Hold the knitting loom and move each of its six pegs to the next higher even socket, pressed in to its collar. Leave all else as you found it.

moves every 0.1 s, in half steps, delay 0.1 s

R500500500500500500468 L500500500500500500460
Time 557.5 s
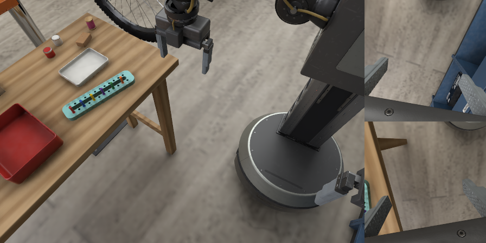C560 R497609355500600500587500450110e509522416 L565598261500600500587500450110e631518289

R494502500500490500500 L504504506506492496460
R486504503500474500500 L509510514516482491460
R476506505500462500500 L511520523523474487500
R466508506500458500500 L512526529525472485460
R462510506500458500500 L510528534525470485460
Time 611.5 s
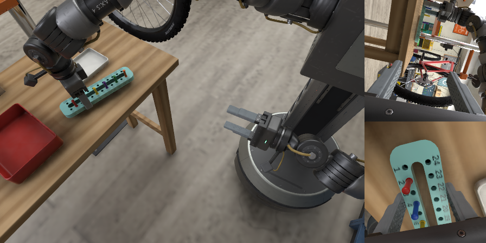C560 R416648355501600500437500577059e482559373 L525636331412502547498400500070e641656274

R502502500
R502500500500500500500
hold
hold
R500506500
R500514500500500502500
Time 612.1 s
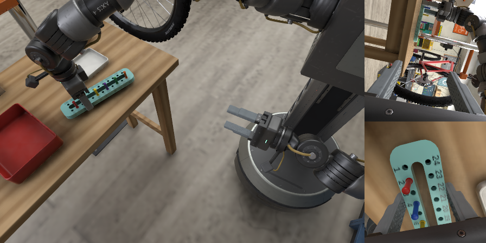C560 R416649355501600500437500577059e482560373 L525636331412501547499400500070e641656274

R500516500
R502510500
R502504500
hold
hold
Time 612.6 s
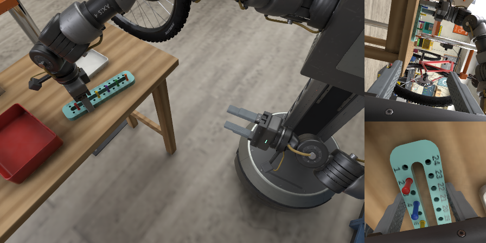C560 R416651355500600500437500577059e481561374 L525636331412501547498400500070e641656274

hold
R500500500500500500519
hold
hold
hold
R502494500500500500506
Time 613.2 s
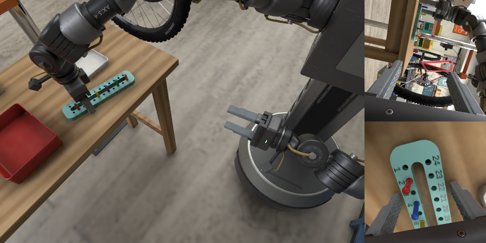C560 R416652355500600500437500577078e481562373 L525636331412501547499400500070e641656274

R502472500
R502446500
R508416500
R518400501
R540402504
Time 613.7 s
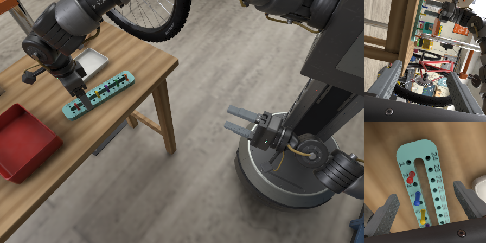C560 R416645355500600500437500577084e483556374 L525636331412501547499400500070e641656274

R562418507
R570442506e534428546
R562464505
R538486504
hold
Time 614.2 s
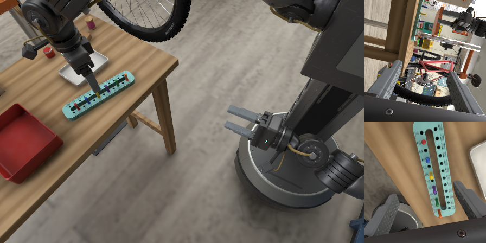C560 R430624356499600500437500577084e491537383 L525636331412501547499400500070e641656274

hold
hold
R500498500500498500500
hold
hold
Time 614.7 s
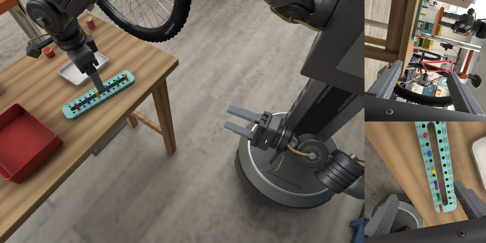C560 R432624357500600500436500577084e492536384 L525636331412501547499400500070e641656273

hold
hold
R502500500
hold
hold
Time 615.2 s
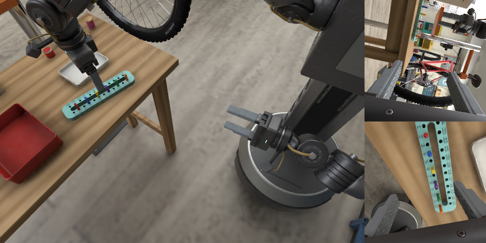C560 R432624357500600500436500577084e492536384 L525636331412501547499400500070e641656273

hold
hold
hold
hold
hold
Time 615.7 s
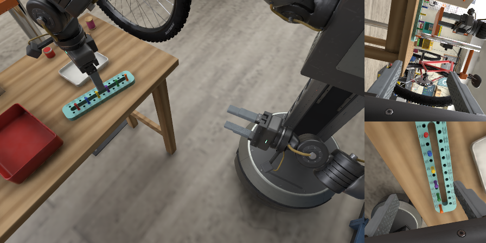C560 R432624357500600500436500577084e492536384 L525636331412501547499400500070e641656273

done
